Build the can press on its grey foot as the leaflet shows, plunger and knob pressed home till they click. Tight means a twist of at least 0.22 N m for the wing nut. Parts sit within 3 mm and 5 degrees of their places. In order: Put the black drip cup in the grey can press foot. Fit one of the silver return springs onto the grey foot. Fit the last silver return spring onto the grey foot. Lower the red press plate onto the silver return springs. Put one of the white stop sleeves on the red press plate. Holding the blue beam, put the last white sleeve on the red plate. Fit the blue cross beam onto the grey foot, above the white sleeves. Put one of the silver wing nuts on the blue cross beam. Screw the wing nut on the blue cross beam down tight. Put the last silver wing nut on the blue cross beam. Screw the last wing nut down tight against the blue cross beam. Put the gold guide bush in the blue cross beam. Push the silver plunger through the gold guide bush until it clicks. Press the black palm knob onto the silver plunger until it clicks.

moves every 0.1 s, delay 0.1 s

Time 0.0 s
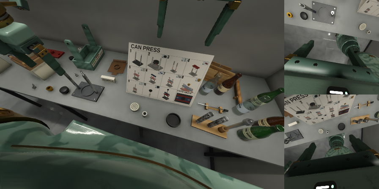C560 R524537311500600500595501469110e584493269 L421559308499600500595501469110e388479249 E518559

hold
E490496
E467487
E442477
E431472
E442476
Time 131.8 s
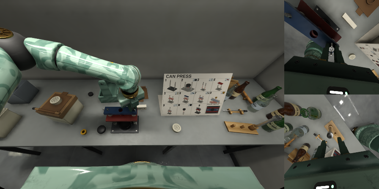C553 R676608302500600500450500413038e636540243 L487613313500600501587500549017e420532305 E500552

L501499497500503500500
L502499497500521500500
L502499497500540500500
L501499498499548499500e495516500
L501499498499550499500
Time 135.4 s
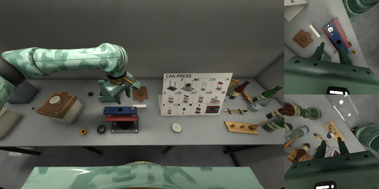C553 R676608302500600500450500413038e636540243 L474597319501600501429501429043e404542300 E500552

L444492527500502500500
L444495527500502501497
L445499526500503501500
L450512524500503500500
L458530521
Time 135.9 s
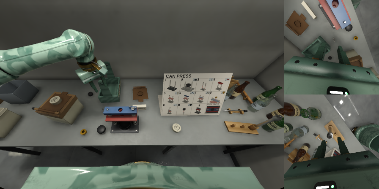C553 R676608302500600500450500413038e636540243 L444595333501600500426501433040e387544289 E500552

L473544514
L489550506
L499545501
L502534499
L502521499
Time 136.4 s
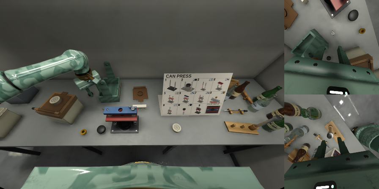C553 R676608302500600500450500413038e636540243 L431616340501600499425500434040e384556284 E500552

L501509500501500500500
hold
hold
hold
hold
L497510497
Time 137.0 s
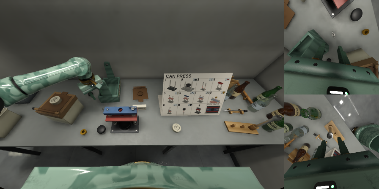C553 R676608302500600500450500413038e636540243 L431622340501600500425501434040e385559284 E500552

L495520494500499501500
L495526495
L497529497
L499531498
L500531499
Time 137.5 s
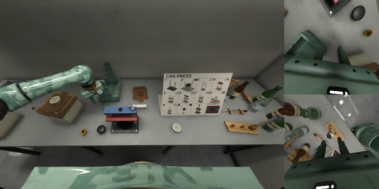C553 R676608302500600500450500413038e636540243 L429632338500600500425500433040e385563282 E500552

L500531500
L500531500
L500531500
L500530500
L500528500
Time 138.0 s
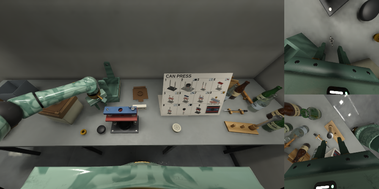C553 R676608302500600500450500413038e636540243 L429648338500600500425500433040e390572282 E500552

L500524500
L499519499
L500513499
L500507500
hold
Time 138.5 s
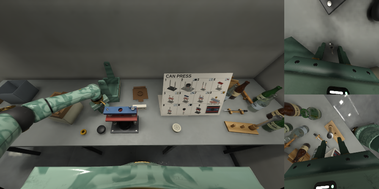C553 R676608302500600500450500413038e636540243 L429662338500600500425500433040e394578282 E500552

hold
L500499499500500500460
hold
hold
hold
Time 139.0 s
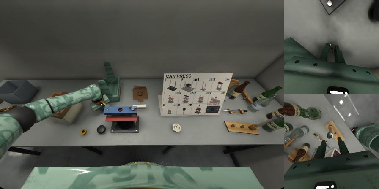C553 R676608302500600500450500413038e636540243 L429663338500600500425500433016e394578282 E500552

hold
hold
L499487500
L499473500
L500459500
L500450499
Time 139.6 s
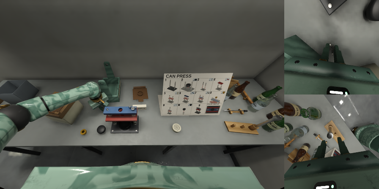C553 R676608302500600500450500413038e636540243 L429657338500600500425500433016e392576282 E500552

L499442500
L499439500
L499439500e489467504
L500439499
L505440494
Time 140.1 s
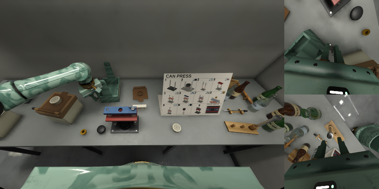C553 R676608302500600500450500413038e636540243 L429623338500600501425501433016e384561282 E500552

L511442488499499500500
L520451478499494500500
L530463469499488500500
L538477461498485500500
L541490458498485499500
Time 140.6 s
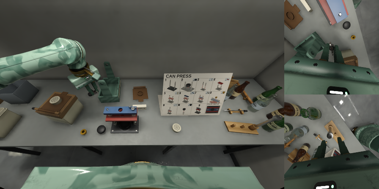C553 R676608302500600500450500413038e636540243 L438599329500600501432501427016e381546283 E500552

L539500459499487499500
L534506464499489499500
L522513478499493500500
L509518491
L502513497
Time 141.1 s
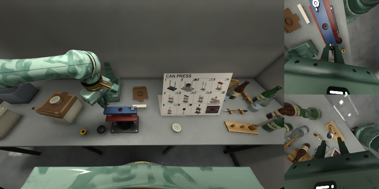C553 R676608302500600500450500413038e636540243 L456600311500600500449500414016e387544289 E500552

L500504499500500499500
hold
hold
L496508503500500501500
L493515506
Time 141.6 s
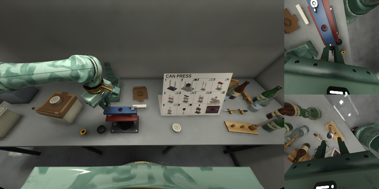C553 R676608302500600500450500413038e636540243 L456603310500600500449500414016e387546289 E500552

L494514506501500501500
L497509503
L499507500
L500507499
L500506500
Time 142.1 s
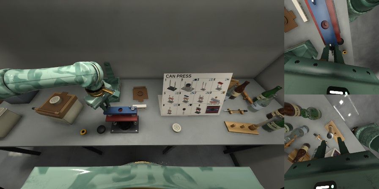C553 R676608302500600500450500413038e636540243 L454610312499600501449500414016e386550288 E500552

L500505500500503500500
L500503500500521500500
L501501500500539500500
L501501500500547500500
L501500500500549500500
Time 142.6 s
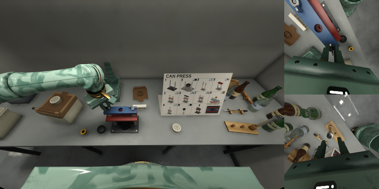C553 R676608302500600500450500413038e636540243 L454611312499600501421500439016e387552288 E500552

L501500500500550500500
L501500500500550500500
L501500500500549500500
L501500500500549500500
L501500500500550500500
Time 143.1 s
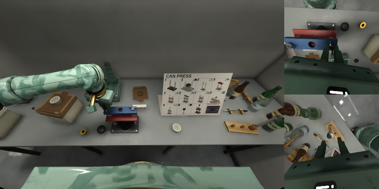C553 R676608302500600500450500413038e636540243 L454611312499600501404499527016e387556287 E500552

L501500500500546500500
L501500500500529500500
L501500500500511500500
hold
hold
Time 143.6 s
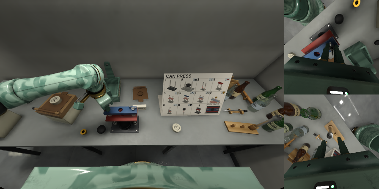C553 R676608302500600500450500413038e636540243 L454611312499600501431499572016e387559286 E500552

L500500500
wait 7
L500500500500500500528
hold
hold
hold
L497499498500498500500
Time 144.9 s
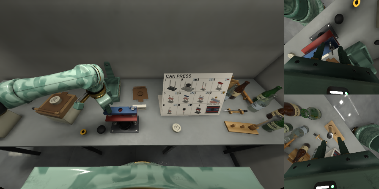C553 R676608302500600500450500413038e636540243 L454611312499600501431499572044e387559286 E500552

L489499495500491500500
L481499493500485499500
L477500497500482499500
L479500503500481500500
L485500510500481501500
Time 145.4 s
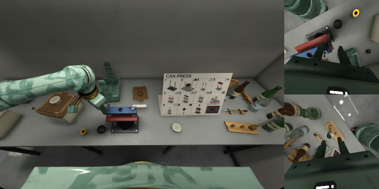C553 R676608302500600500450500413038e636540243 L446611311500600501416500555044e381558280 E500552

L491500514500481501500
L497500515500481500500
L503500514500481500500
L509500512500481500500
L515499507501481500500
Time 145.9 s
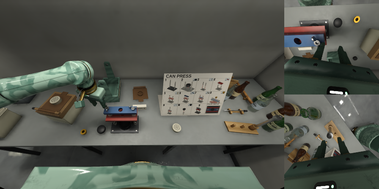C553 R676608302500600500450500413038e636540243 L444611318499600500402499521044e381556281 E500552

L518499498501482500500
L519500490500482500500
L514500483500481500500
L508500477500481500500
L504500475500481499500
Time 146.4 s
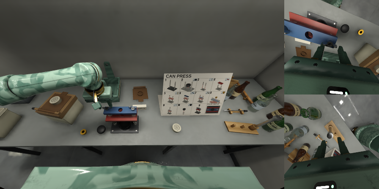C553 R676608302500600500450500413038e636540243 L452611314499600501401499486044e386555286 E500552

L500500475500482499500
L493500479500482500500
L486500485499481500500
L484500493499481500500
L484500501499481500500
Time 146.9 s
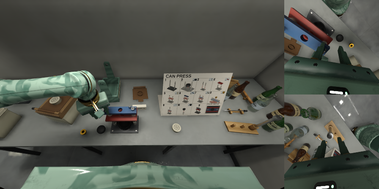C553 R676608302500600500450500413038e636540243 L449612303499600501412500452044e381553281 E500552

L486499507500481500500
L490499512500481500500
L496500515500482501500
L503500516500482501500
L513500514500481500500
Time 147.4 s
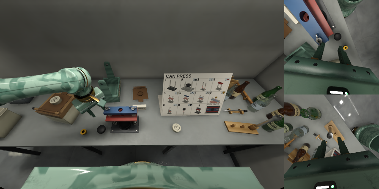C553 R676608302500600500450500413038e636540243 L444612309499600500434500424044e378551279 E500552

L519500510501481500500
L521500502501481500500
L522500494500481500500
L522500488500482500500
L520500485500482499500
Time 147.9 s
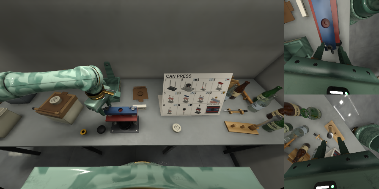C553 R676608302500600500450500413038e636540243 L454612310499600501466500406044e386551287 E500552

L513499482500481499500
L503499480500481500500
L494500482500482500500
L488500488500481500500
L485500494499481500500
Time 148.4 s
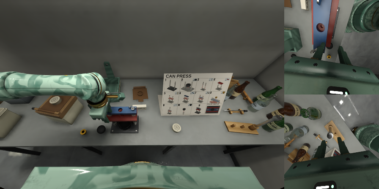C553 R676608302500600500450500413038e636540243 L458612302499600501497501400044e387549289 E500552

L485500499499482500500
L487500506500481500500
L490500513500481500500
L497500519500481500500
L503500522500481500500
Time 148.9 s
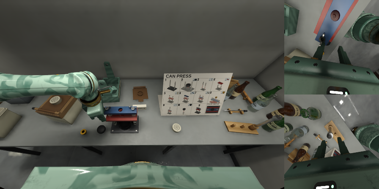C553 R676608302500600500450500413038e636540243 L451612304499600500536500407043e382547284 E500552

L511500520501481500500
L517500515501481500500
L522499511500482500500
L523499507500482500500
L521500499501482500500
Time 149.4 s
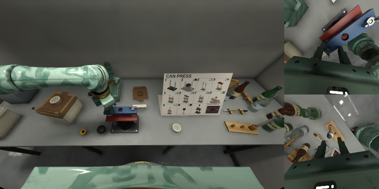C553 R676608302500600500450500413038e636540243 L459612313499600500566501425044e390546291 E500552

L517500491501481500500
L509500485500481500500
L501500483500482500500
L495500484500481499500
L492499486500481499500
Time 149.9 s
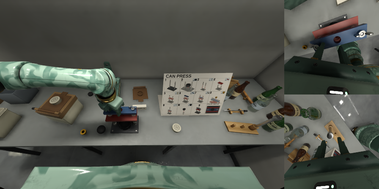C553 R676608302500600500450500413038e636540243 L464612307499600501588502453044e395544295 E500552

L487499492499481500500
L483500501499481500500
L483500510500481500500
L485500516500482500500
L490500521500482500500
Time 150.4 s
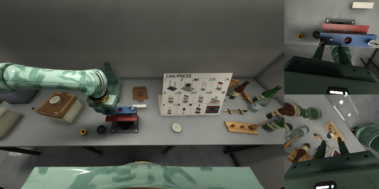C553 R676608302500600500450500413038e636540243 L457612307500600501599500487044e389542291 E500552

L497500523501481501500
L503500524501481501500
L505500522500483500500
L504499513500490500500
hold
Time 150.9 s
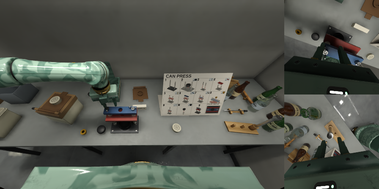C553 R676608302500600500450500413038e636540243 L457612318499600500598501519044e392541293 E500552

hold
hold
L496500491
L492500484500501500496
L491500483e487504490
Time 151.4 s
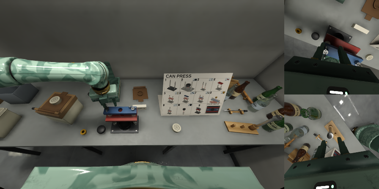C553 R676608302500600500450500413038e636540243 L456612317499600500598501521041e391540292 E500552

L493500486500501500460
hold
L501500496
hold
L501500497499503500500
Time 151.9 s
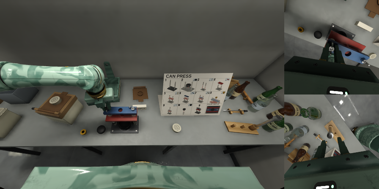C553 R676608302500600500450500413038e636540242 L454612313499600501598501520017e388541289 E500552

L500500497499519500500
L500500497499536500500
L500500497499545500500
L500500497499547500500
L499500497499547500500
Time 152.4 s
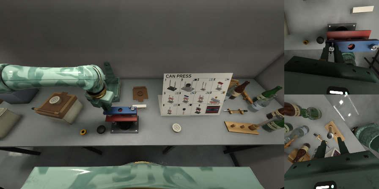C553 R676608302500600500450500413038e636540242 L454612313499600502594501467017e387543289 E500552

L499500497499546501500
L499500497499546501500
L498500497499546501500
L498500498499545501500
L498500498500545501500
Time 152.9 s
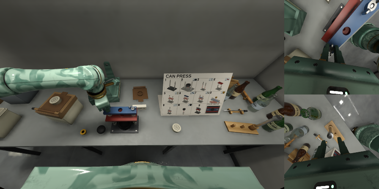C553 R676608302500600500450500413038e636540243 L454612312500600501544501410017e387547288 E500552

L497500499500545501500
L497500499500544501500
L497500500500542501500
L498500500500542501500
L499500500500540500500
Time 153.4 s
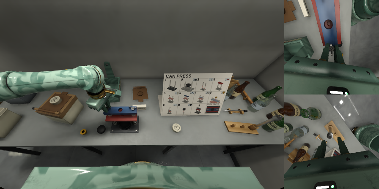C553 R676608302500600500450500413038e636540243 L454613312499600501458500409016e386551288 E500552

L500500500500536500500
L500500500500522500500
hold
hold
hold
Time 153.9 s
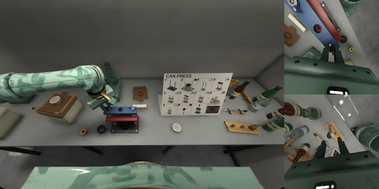C553 R676608302500600500450500413038e636540243 L454613312499600501425500433016e386552287 E500552

hold
L500500500500501500530
hold
hold
L500500499500501500500
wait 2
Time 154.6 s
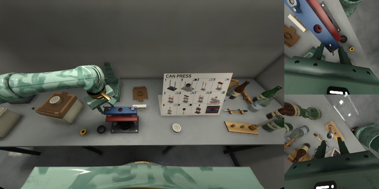C553 R676608302500600500450500413038e636540243 L454613312499600501425500434046e387553287 E500552

L500493500
L500483500
L498475499
L494472498
L484477495500505500503
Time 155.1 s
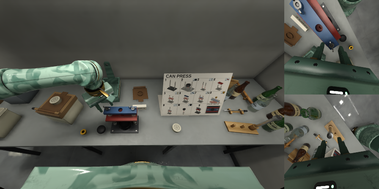C553 R676608302500600500450500413038e636540243 L454606312499600501424500435046e386549287 E500552

L470486491500514500500
L456493488500520500500
L448497485499523500500
L445501483499525500505
L444504484500526500500
